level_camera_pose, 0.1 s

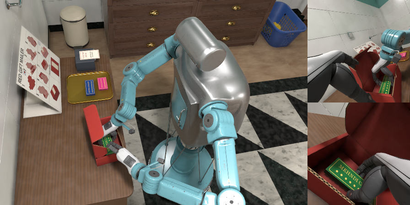R -133 1209 695, -2 100 -1, -94 -2 -34, 43, tips 15 14 124, 21 72 126, 4 72 126. L -50 1064 556, -29 78 55, 75 54 -37, 96, tips 15 12 123, 22 -106 124, 4 -106 125. Base. Camera 1234, 7 78 62, 100 -8 0
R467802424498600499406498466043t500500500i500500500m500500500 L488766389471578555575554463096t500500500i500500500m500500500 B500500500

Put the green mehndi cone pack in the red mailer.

R467804424498600499406498466028t501512499i500493499m500496499 Lt500499500
